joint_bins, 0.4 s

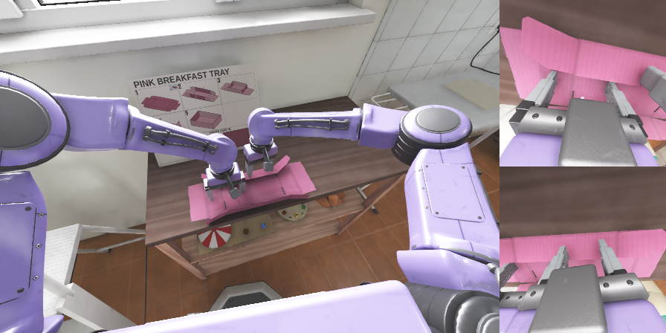R joints 103 30 67 94 -54 -86 71, 513 -99 32, 1 2 -100, 24 -97 -2, 60. L joints 130 -2 37 100 -27 -50 79, 449 20 14, 1 0 -100, 13 -99 0, 94. Torso joints 687. Base. Camera 117 -10 576, 60 -9 -79, -14 -99 0

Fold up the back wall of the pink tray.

143 135 132 115 151 107 133 163 128 128 128 128 128 128 128 255 128 128 128 128
